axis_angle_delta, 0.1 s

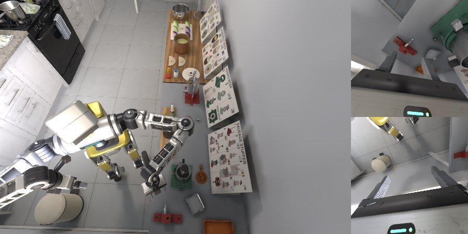R 260 -120 381, 0 1 -100, 50 87 1, 110. L 434 214 223, 33 0 -94, -5 100 -2, 66. Base. Camera 510 249 1161, -43 22 -88, 41 91 3

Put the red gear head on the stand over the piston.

right position: 0.0 0.1 0.0
left position: 2.4 4.0 -0.1; rotation: -0.31 0.31 0.90 8.8
